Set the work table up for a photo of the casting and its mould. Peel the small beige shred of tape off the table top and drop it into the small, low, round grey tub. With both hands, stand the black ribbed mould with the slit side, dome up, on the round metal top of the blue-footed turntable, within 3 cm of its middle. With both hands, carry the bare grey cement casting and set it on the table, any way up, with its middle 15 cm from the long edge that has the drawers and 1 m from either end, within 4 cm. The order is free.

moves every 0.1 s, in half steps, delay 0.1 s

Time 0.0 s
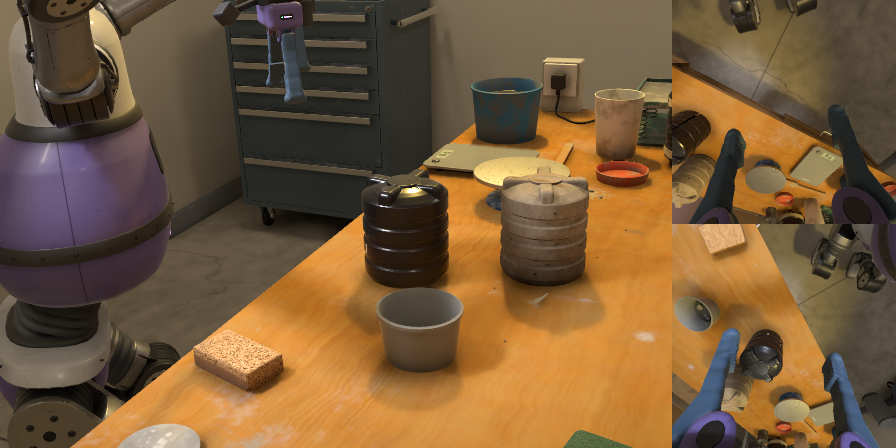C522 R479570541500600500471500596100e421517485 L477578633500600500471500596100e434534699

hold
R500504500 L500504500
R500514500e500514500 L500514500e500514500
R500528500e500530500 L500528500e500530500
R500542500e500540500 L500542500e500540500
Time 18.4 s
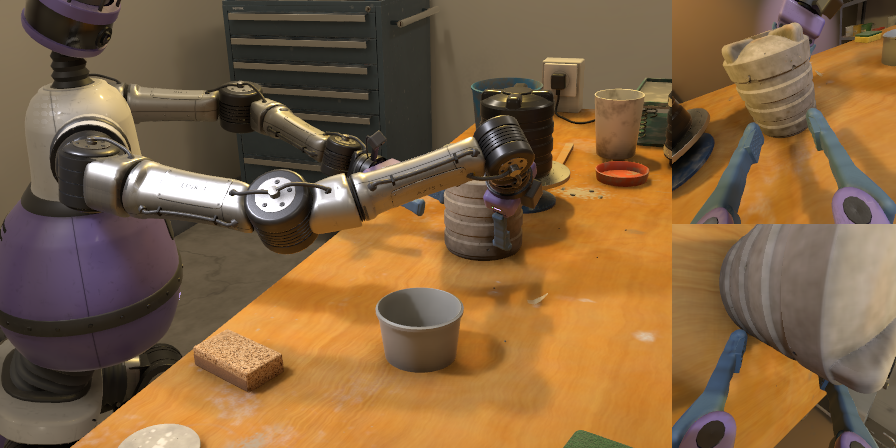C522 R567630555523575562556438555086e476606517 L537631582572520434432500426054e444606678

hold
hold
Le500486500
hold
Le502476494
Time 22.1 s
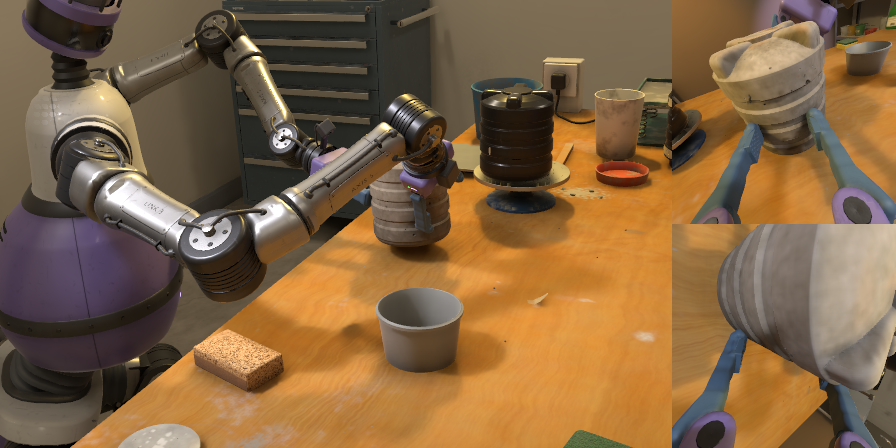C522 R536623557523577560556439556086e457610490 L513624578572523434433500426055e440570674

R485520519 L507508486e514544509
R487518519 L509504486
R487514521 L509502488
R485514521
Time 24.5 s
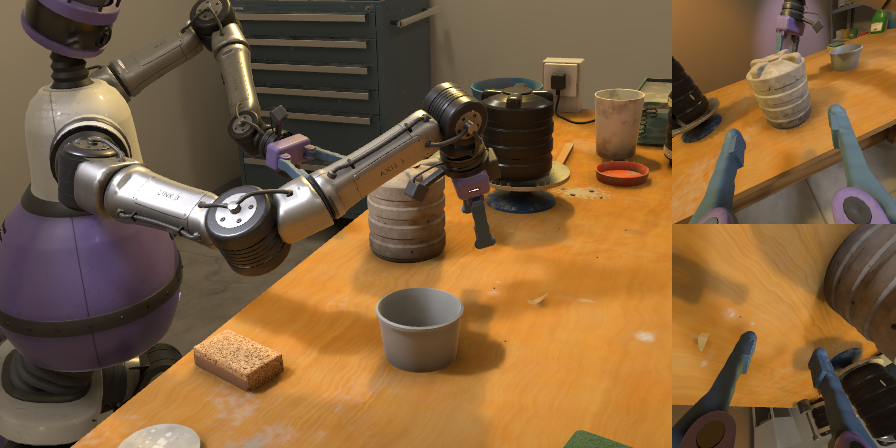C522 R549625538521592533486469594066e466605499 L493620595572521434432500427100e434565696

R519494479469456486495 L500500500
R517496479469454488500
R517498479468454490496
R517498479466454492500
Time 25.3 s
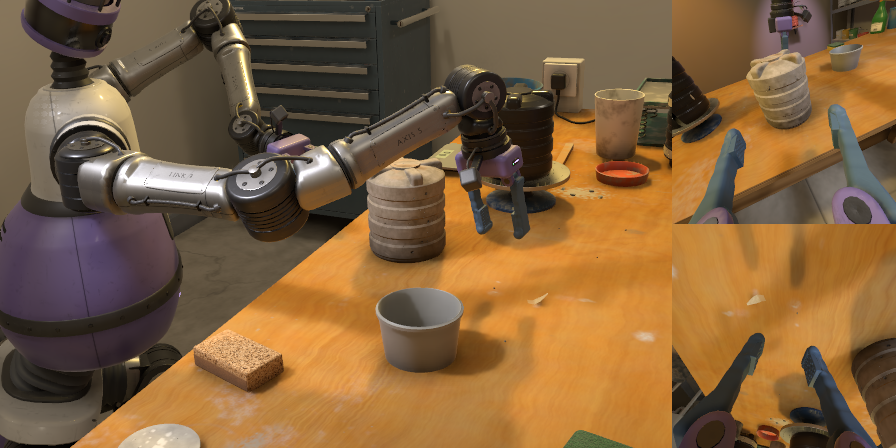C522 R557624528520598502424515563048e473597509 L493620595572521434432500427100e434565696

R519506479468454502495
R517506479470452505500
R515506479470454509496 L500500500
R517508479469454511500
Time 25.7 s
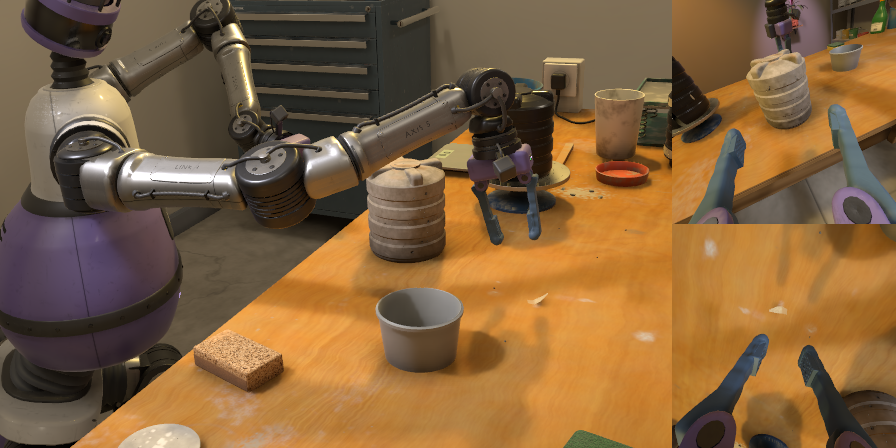C522 R561625523520597486406523527039e475594514 L493620595572521434432500427100e434565696

R519508479469454513495
R517510479469454515500
R517512479469454517496
R517512479469456519500
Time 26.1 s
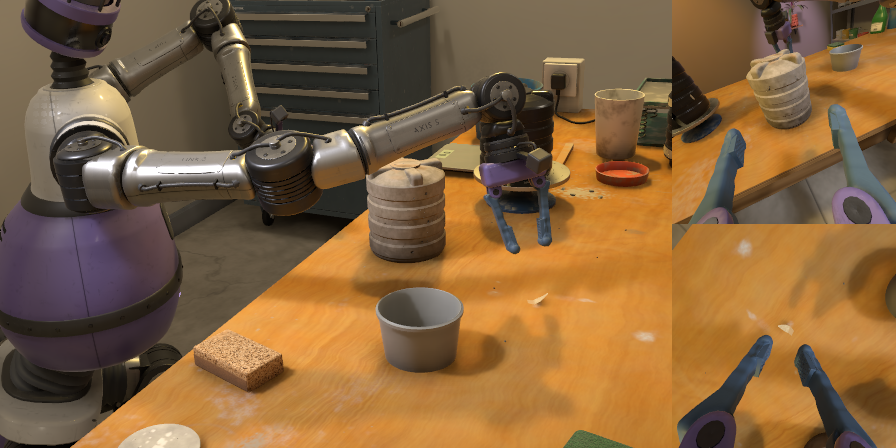C522 R565627519518594470402515488030e478593521 L493620595572521434432500427100e434565696

R517512479469456521495
R517518479469456523500
R517524481471460521500
R513534487481472513500
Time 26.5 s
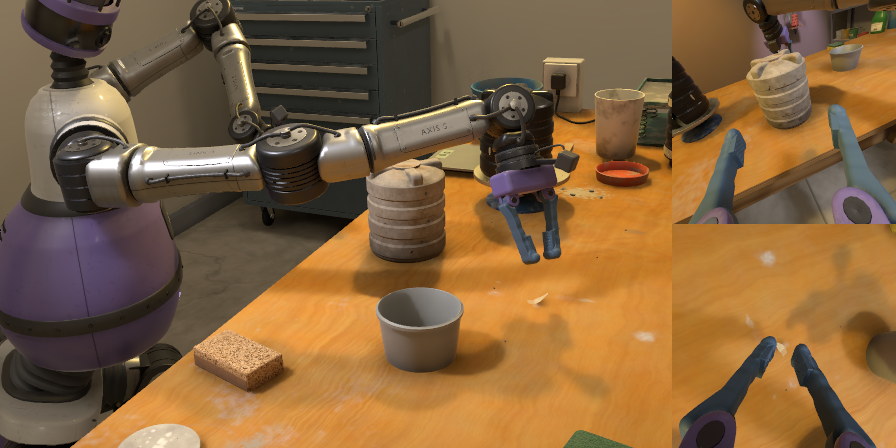C522 R568630514516588454411492455021e481593531 L493620595572521434432500427100e434565696

R506540492490486508500
R502526496496494502500
hold
R500500500
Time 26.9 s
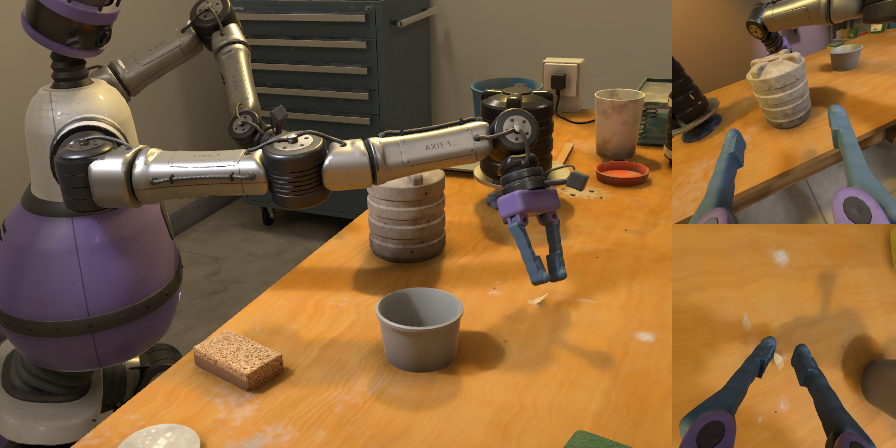C522 R570637512517584448420481444021e481596533 L493620595572521434432500427100e434565696

hold
hold
L500500500
R500504500
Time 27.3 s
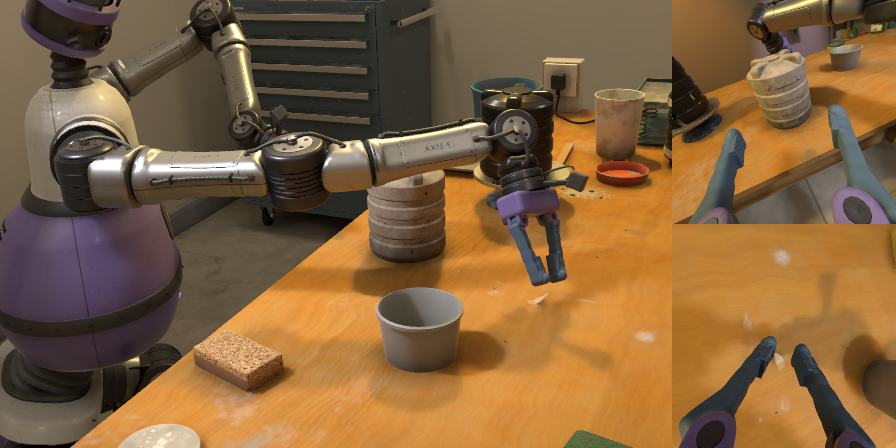C522 R570637512517584448419482444021e481596532 L493620595572521434432500427100e434565696

R500508500
R500510498
R502510498
R502510500
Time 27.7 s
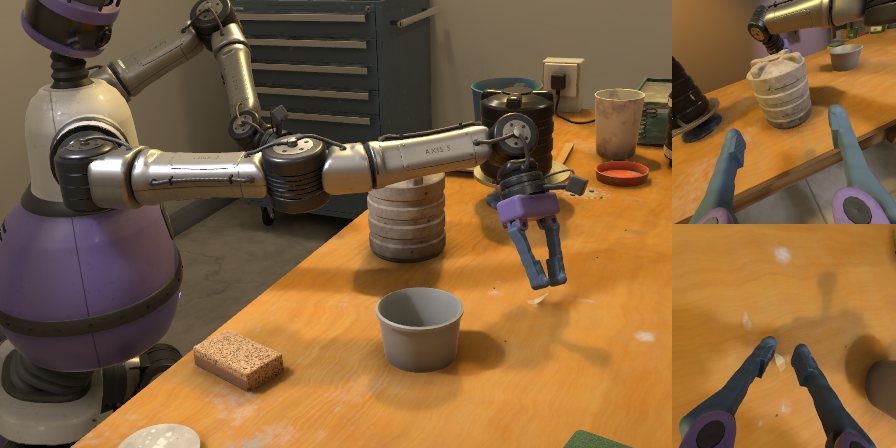C522 R570639512517584448419482444021e481597532 L493620595572521434432500427100e434565696

R502510500
R500512498
R500512500
R500510500
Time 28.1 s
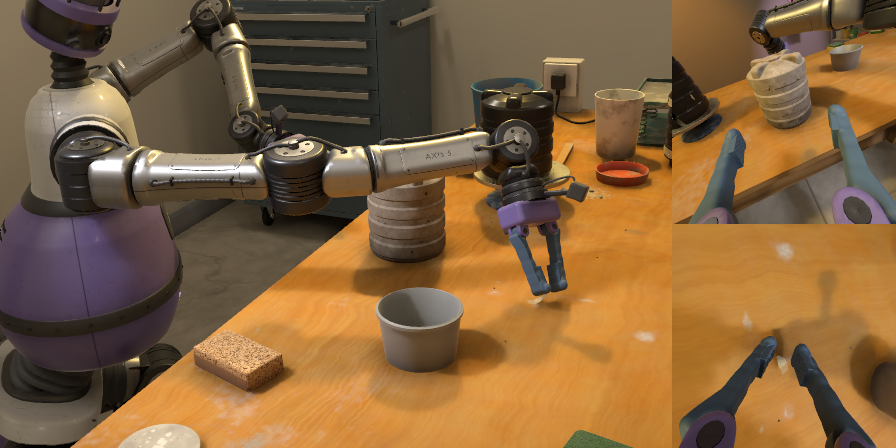C522 R570641511517584448419482444021e481598533 L493620595572521434432500427100e434565696

R502508500
R502508500
R500508500
R500506500
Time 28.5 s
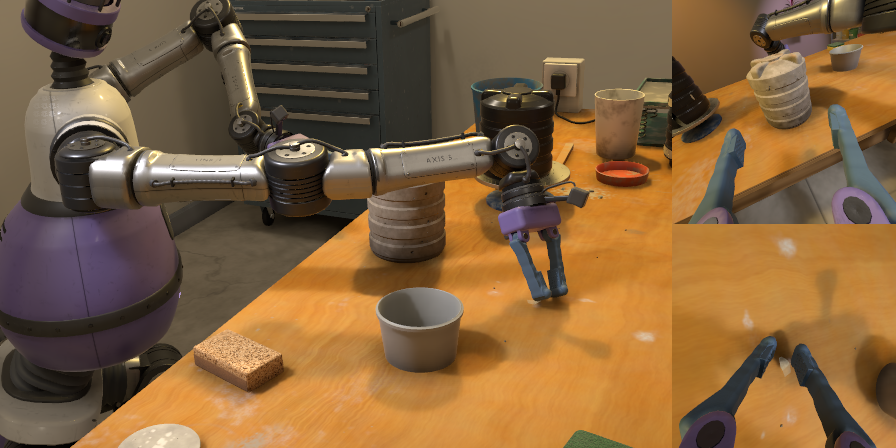C522 R571643512517584448419482444021e481599534 L493620595572521434432500427100e434565696

R500506498
R500504500
R500506500
R500508500
R500510500
R500502500
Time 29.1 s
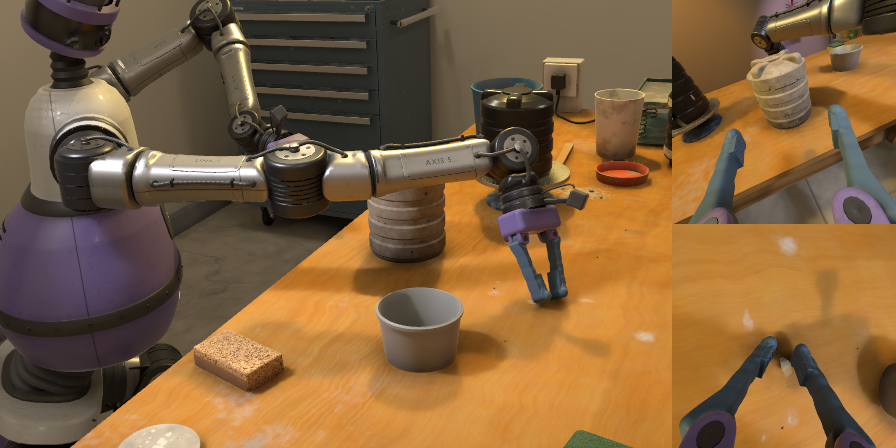C522 R571644512517584448419482444021e481600533 L493620595572521433432500427100e434565696

hold
hold
hold
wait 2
R496500498
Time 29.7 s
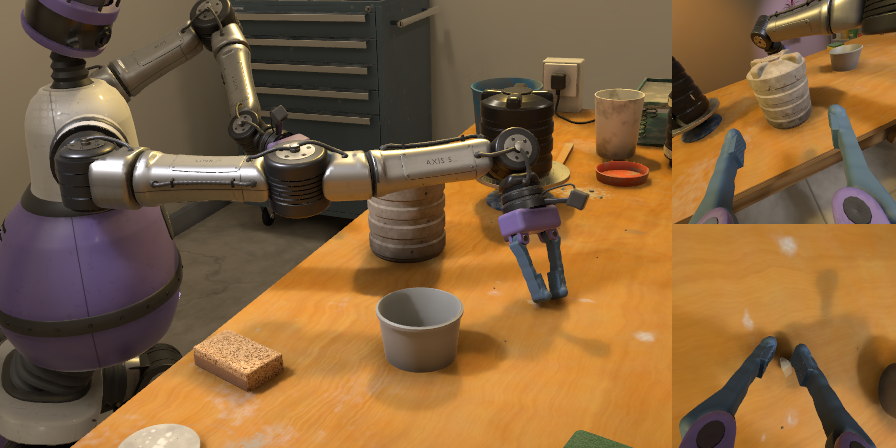C522 R571644512517584448419482444021e481600533 L493620595572521433432500427100e434565696

R490500498
R488500497
R488500499
R490500502
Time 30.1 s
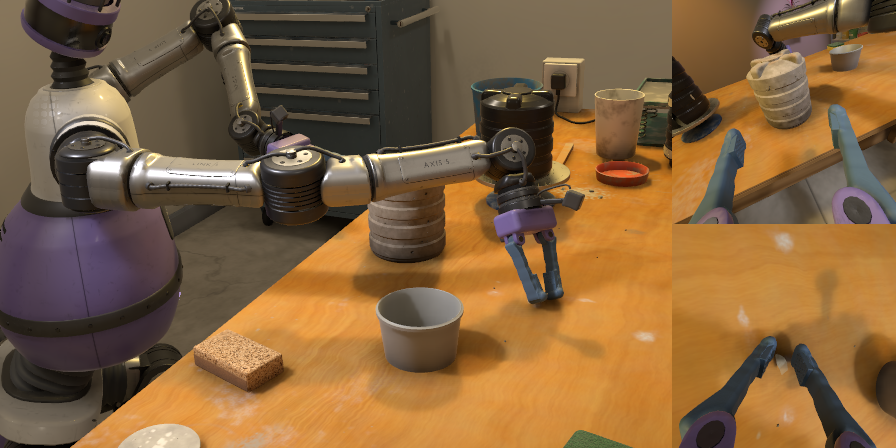C522 R569644511517584448419482444021e480600528 L493620595572521433432500427100e434565696

R492500502
hold
R498500500
R500500500500500500492
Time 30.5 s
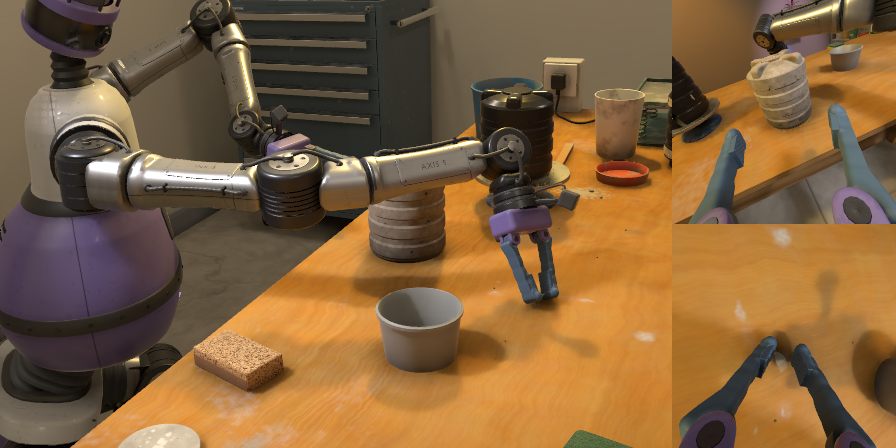C522 R567644512517584448419482444021e479601525 L493620595572521433432500427100e434565696

hold
R500500500
hold
hold
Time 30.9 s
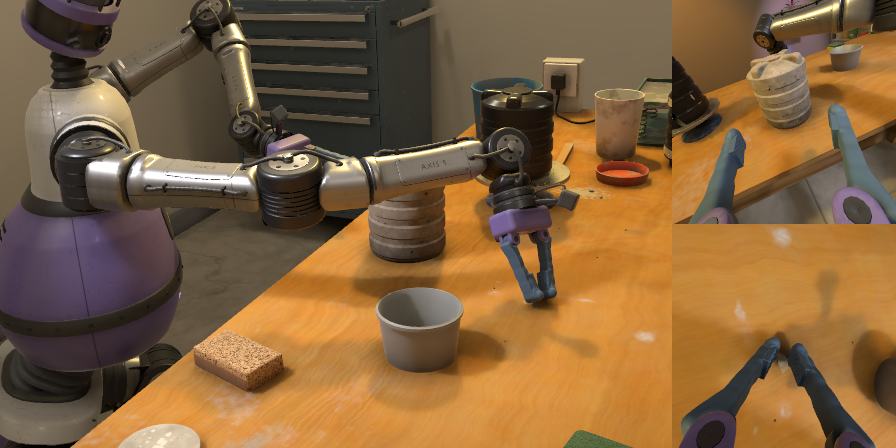C522 R567644512517584448419482444013e479601525 L493620595572521434432500427100e434565696

R500500500500500500496
hold
R500500500500500500493
hold
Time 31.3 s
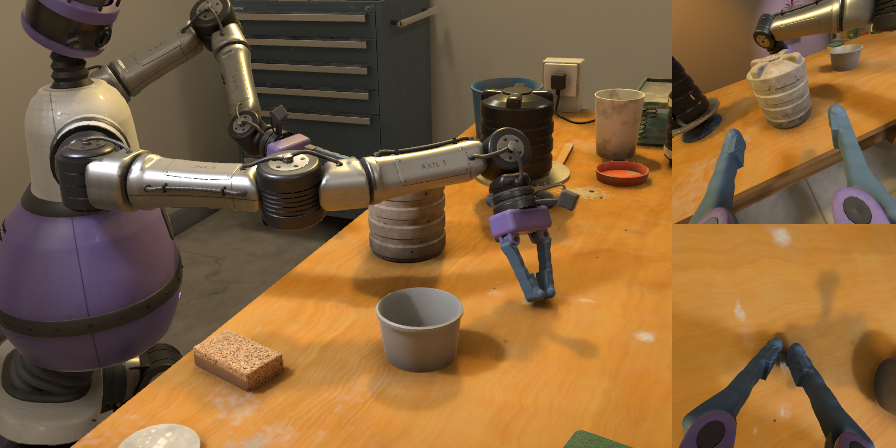C522 R567644511517584448419482444004e479601525 L493620595572521433432500427100e434565696

hold
hold
hold
hold
